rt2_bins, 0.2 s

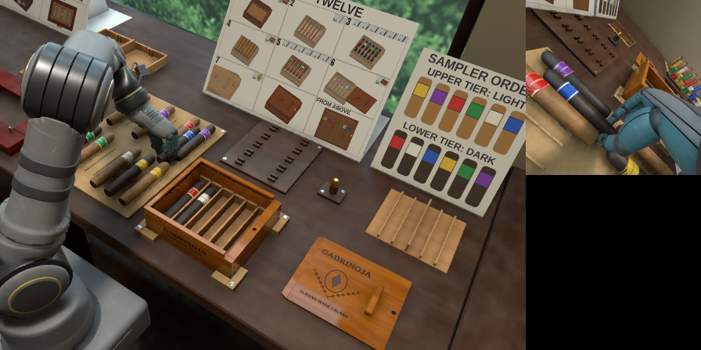R 414 62 17, 3 -2 -100, 0 -100 2, 8, tips 13 25 104, 13 54 105, 6 37 57. Base. Camera -89 -425 656, 63 33 -71, 53 -85 8

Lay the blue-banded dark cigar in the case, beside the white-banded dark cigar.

0 128 128 135 128 128 128 255 128 128 128 128 128 128 128 128 128 128 128 128
